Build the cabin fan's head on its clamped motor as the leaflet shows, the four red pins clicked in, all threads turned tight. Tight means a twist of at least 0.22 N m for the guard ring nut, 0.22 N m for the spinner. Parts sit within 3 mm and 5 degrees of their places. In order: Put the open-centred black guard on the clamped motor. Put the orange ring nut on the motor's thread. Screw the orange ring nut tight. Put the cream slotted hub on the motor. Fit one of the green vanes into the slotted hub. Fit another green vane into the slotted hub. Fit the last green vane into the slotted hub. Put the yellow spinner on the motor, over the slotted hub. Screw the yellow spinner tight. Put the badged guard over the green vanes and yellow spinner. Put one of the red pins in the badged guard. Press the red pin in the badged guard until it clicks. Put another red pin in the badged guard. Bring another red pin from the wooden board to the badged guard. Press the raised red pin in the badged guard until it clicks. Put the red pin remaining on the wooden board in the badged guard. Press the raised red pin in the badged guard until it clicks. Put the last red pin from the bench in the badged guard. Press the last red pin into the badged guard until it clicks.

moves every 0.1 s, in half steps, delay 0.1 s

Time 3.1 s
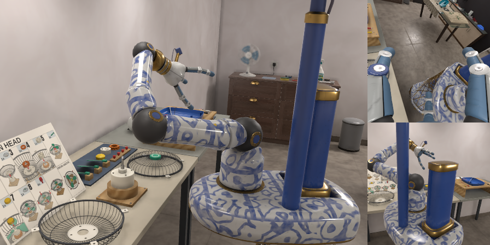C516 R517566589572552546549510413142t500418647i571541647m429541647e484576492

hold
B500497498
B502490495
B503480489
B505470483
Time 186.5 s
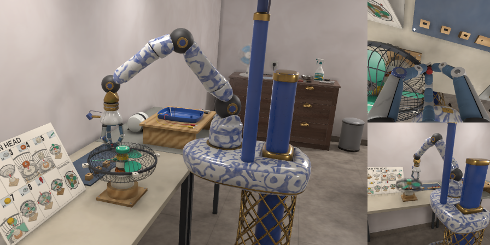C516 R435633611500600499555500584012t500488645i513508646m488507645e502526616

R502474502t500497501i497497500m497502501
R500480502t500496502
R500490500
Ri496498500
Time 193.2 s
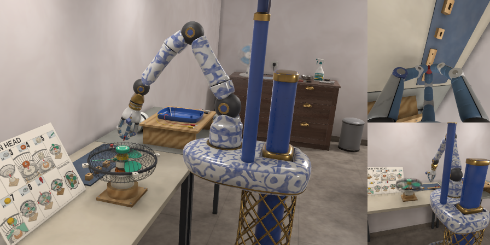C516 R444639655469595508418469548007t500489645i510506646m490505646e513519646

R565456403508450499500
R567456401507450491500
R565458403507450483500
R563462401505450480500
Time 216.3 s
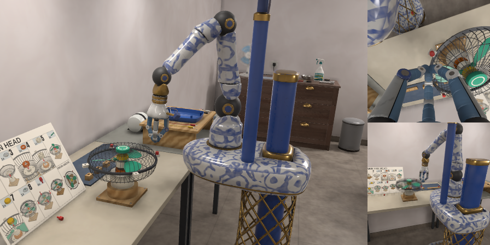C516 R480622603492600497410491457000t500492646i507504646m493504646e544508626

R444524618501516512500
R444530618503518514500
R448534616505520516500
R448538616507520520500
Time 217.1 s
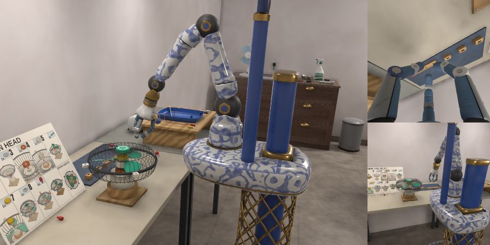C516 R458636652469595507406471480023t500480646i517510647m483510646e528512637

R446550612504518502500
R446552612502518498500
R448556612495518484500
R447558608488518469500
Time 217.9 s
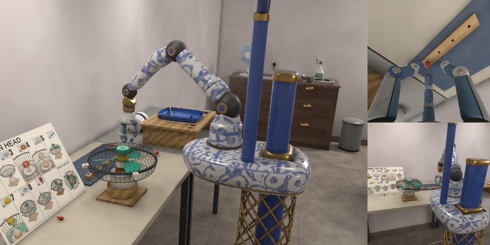C516 R438657694498600501400498503023t500480646i517510647m483510646e497540665

R496512506
R500504502
R500502502
R498500500500500500500
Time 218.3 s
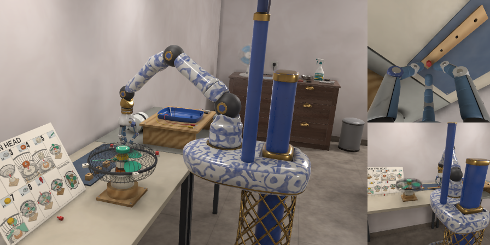C516 R437660696500600500400500504023t500480646i517510647m483510646e494546668

R500500500
hold
R500500500
hold
R500502500
R500516500
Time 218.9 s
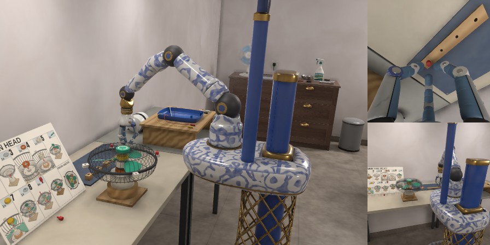C516 R437660696500600499400500504023t500480646i517510647m483510646e494546668

R502532500t500503500i498499500m502499500
R500534500t500505500i496497500m504498500
R500524500
R500512500t500505500i496497500m504498500
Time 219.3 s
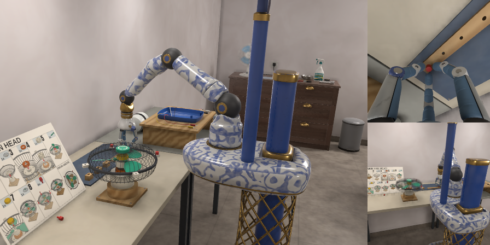C516 R437666696500600499400500504018t500484647i515508647m485508647e493549669

R500504500t500505500i496498500m504498500
Rt500505500i495498500m504498500
Rt500501500i499500500m501499500
R500498500t500510495i487492492m513492492
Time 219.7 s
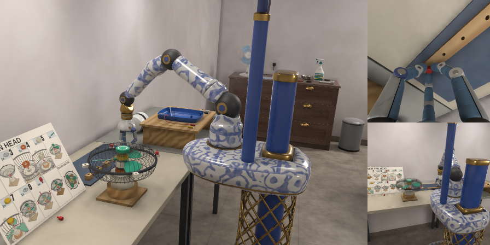C516 R437667696500600500400500504011t500488647i512507647m488507647e492550669

R500486500t500519488i475485481m525485481
R500470500t500526482i468482472m532482472
R500452500t500525483i469483474m531482474
R502444500t500524484
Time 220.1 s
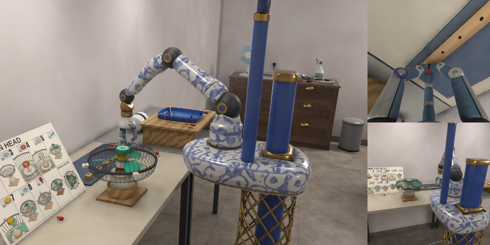C516 R437662696500600500400500504007t500490646i510506646m490506646e493548668

R500450500
R500464500m530482474
R500482500
hold
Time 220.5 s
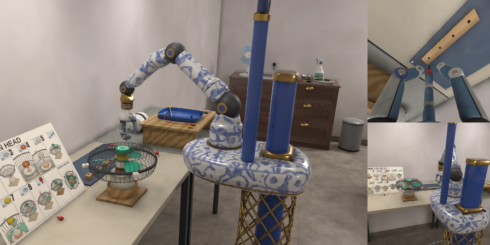C516 R437653696500600500400500504007t500490645i510506646m490507646e496543667

hold
hold
R499480484505502508500
R497460462509502519500
R495448430517506537500
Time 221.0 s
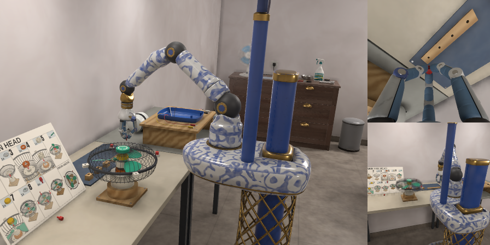C516 R437652695498600501400498504007t500490645i510506646m490507646e497540665

R493446404517510549500
R492446388509512545500
R490450384500512534500
R486456385491510521500
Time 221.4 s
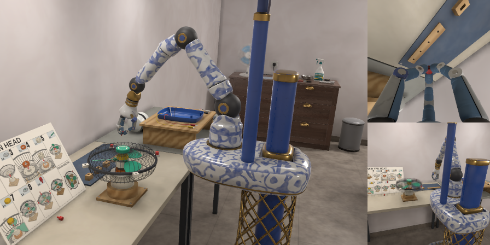C516 R435640676468594512406467509007t500490645i510506646m490507646e508523649

R486458383485510511500
R486462383483510511500
R486464383483510515500
R486466381481510511500
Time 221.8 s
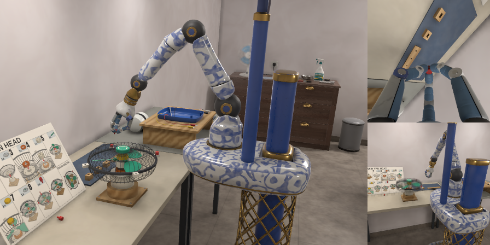C516 R432631651458590508412457519007t500490645i510506646m490507646e515517636

R486466381480510505500
R484468381478508506500
R484472381478508508500
R486474381476508508500
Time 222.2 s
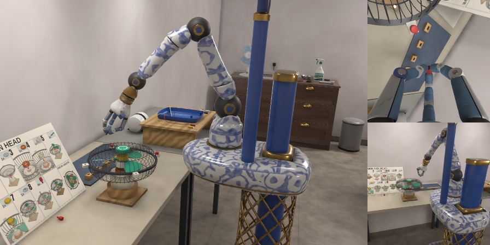C516 R428624626452588499417455532007t500490645i510506646m490507646e519515627

R486476379478508504500
R484478379480510495500
R481480377483510483500
R479486375493510462500
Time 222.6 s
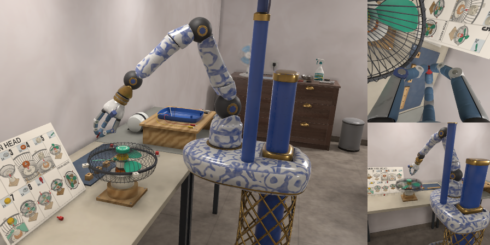C516 R425618600450586489420459545007t500490645i510506646m490507646e519515619

R479492375502510446500
R480506385510510441500
R483518397516508447500
R489534427513506461500
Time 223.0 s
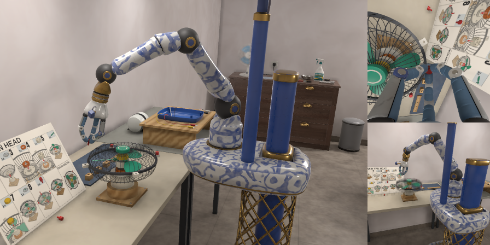C516 R421617574482598493415488552007t500490645i510506646m490507646e504528604

R495552462507502479500
R497546490502500494500
R498528498
R500514500500500500500
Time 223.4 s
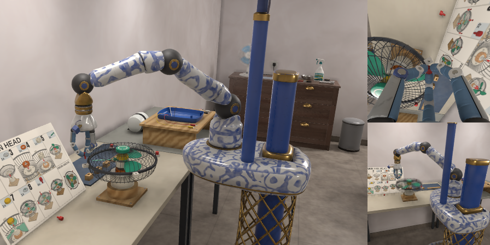C516 R420626563501600500416501554007t500490645i510506646m490507646e492545595

R500506502
R500502502
hold
hold
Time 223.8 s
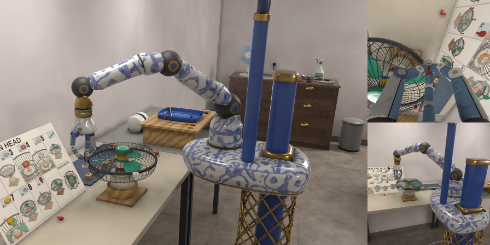C516 R420628563501600500416501554007t500490645i510506646m490507646e492545595

R500506498
R500514496
R500516498
R500514502
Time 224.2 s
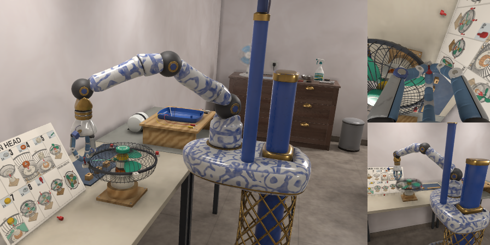C516 R420630563501600500416501554007t500490645i510506646m490507646e491546595

R500510502
R500510502
R500510502t500523485i469484474m530481474
hold
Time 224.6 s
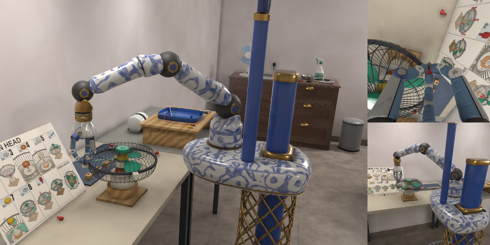C516 R420632563500600500416500554007t500490645i510506646m490507645e491546594

R500508500
hold
hold
hold
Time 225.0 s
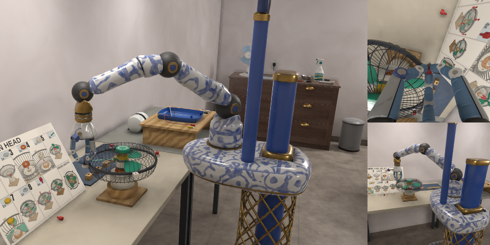C516 R420632563500600500416501554007t500490645i510506645m489506646e491547594

Rt500518489i476488483m524486482
R500502502t500506497i491495495m509495495
Rt500499500i501500500m499500500
R500500500t500499500m499500500
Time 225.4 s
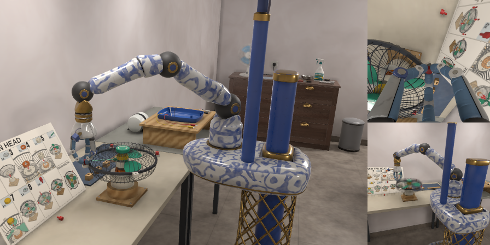C516 R420632563500600500416501554008t500489646i510506646m489507646e491547594

R500494500t500499500i501501500m499501500
R500488500t500498500i501501500m499501500
R500482502t500497499i502502499m498501499
R500478502m498501499
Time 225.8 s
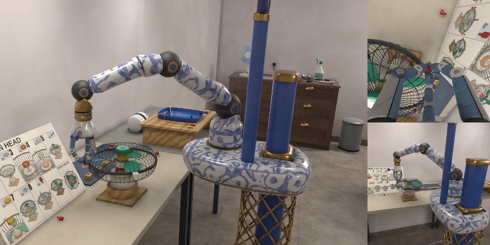C516 R420631563501600500416501554013t500486646i512507646m487508646e491546595

R500480500t500497500i502501500m498501500
R500486500i502501501
Rt500498501i502501501
R500496500
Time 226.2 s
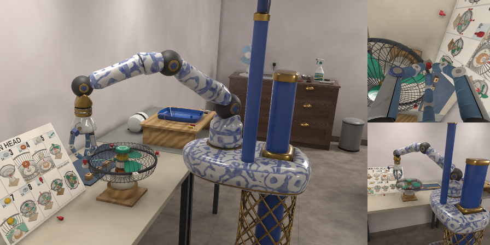C516 R420627563501600500416501554018t500483646i514509646m485509646e492545595

hold
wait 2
R500502502t500504501i497498501m503498501
R500504502
R500504502t500505500i496497500m504498500
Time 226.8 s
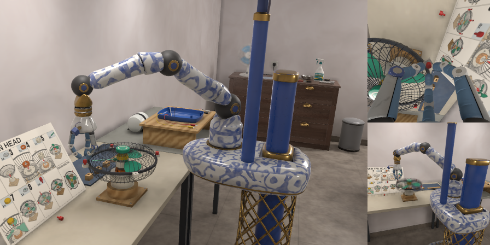C516 R420627563501600500416501554019t500483646i515509646m485509646e492545595

R500504500t500506500i495497500m505497500
R500504500t500506500i495497500m505497500
R500504500t500505500i495497500
R500504500t500506500i495497500m505497500
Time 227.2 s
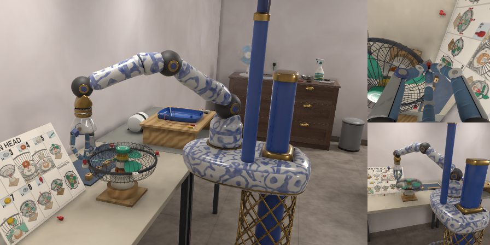C516 R420628563501600500416501554006t500490647i510506647m490506647e492546595

R500504500i495497500m505497500
R500504500t500505498i495497497m505497497
R500506500t500506497i493496496m507496496
R500510500t500509496i490494494m510494494
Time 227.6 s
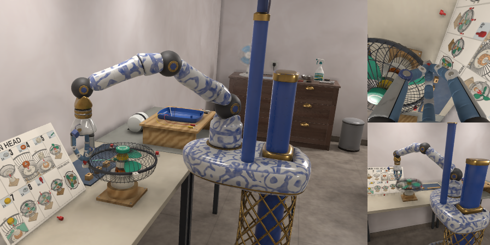C516 R420629563501600500416501554000t500493648i507504648m493504648e491546595

R500514500t500515492i482489488m518489488
R500518500t500516491i481488487m519488487
R500520500
R500520500
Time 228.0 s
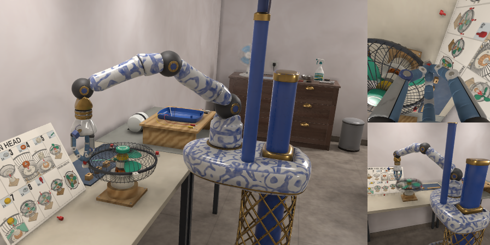C516 R420630563500600500416500554000t500495647i507505647m493504647e491546595

hold
R500512502
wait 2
R500504500
R500494500t500515492
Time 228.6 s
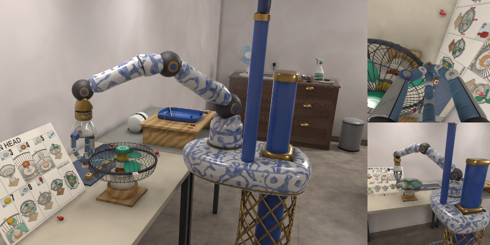C516 R420631563500600499416500554000t500495647i506505647m493505647e491546595

R500480502t500508494i488492491m512492491
R500468502t500495498i502500497m499500497
R500466500t500485499i511506499m489506499
R500476500t500486500i512507500m488507500
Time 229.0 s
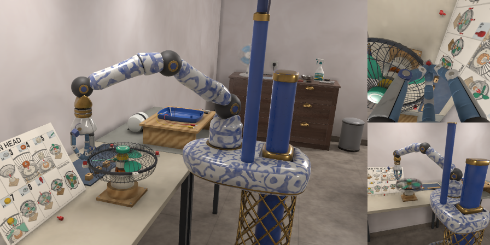C516 R420627563500600500416501554000t500493646i506504646m494504646e492545595

R500486500
Ri505503501m495503501
hold
hold
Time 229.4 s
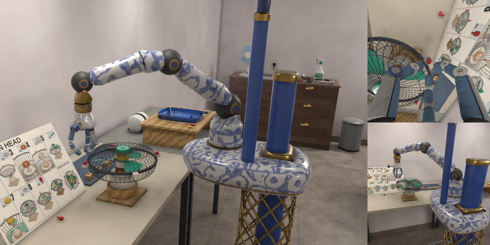C516 R420624563501600500416501554025t500479646i518511646m482510646e492544595

hold
B500505500
B500513500
B500523500
B500531500
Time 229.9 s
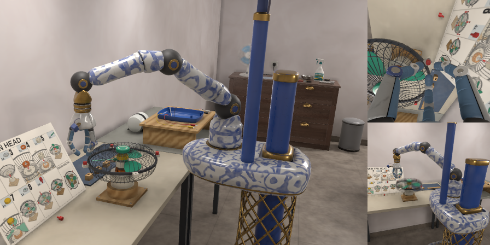C516 R419624561501600500416501554026t500479646i518511647m482511646e491544593

B500537500
B501541500
B501543500
B500543500
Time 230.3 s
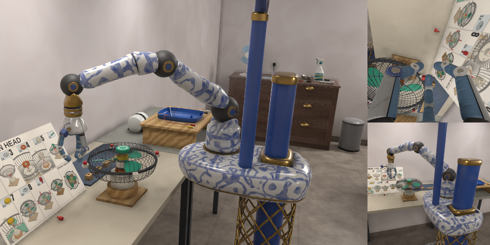C516 R415624547501600500416501554026t500479646i518511647m482511646e487544579

B500540500
B500536500
B501529500
B500521500
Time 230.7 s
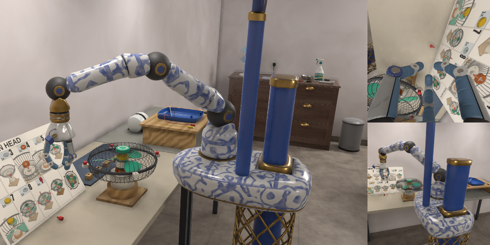C516 R409624530501600500416501554026t500479646i518511647m482511646e482544562

B500512500
hold
hold
hold
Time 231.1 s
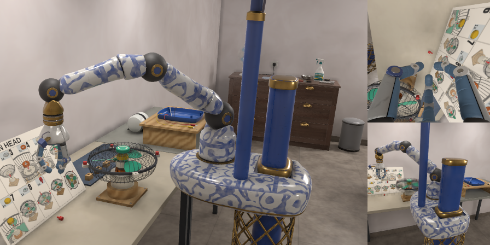C516 R407624524501600500416501554026t500479646i518511647m482511646e480544556

hold
hold
R500514506497498508500
R499530512493496517500
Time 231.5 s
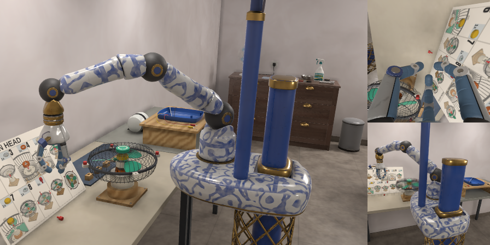C516 R407624524501600500416501554026t500479646i518511647m482511646e480544557

R501550516488494525500
R501568516486494529500
R501584518493492521500
R499594518500490506500
